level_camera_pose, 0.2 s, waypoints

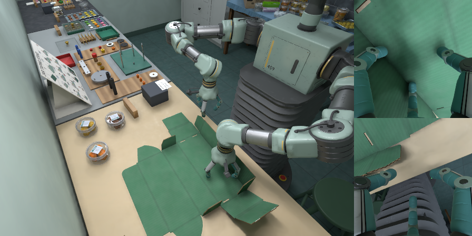R 133 729 769, 1 100 0, 39 0 92, 70, tips 0 -43 146, 37 22 145, -37 21 145. L 164 788 468, 0 100 1, -87 1 -49, 100, tips 0 57 147, 51 -30 146, -50 -30 147. Base. Camera 805, -1 72 70, 100 2 0
R533682442501600500539500592070t500500500i500500500m500500500 L541697367500600501413501451100t500500500i500500500m500500500 B500500500

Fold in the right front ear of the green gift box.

R527690440501600500539500592070t500501500m500499500 L541701367501600501412501452100t500504500i497506502m498504501
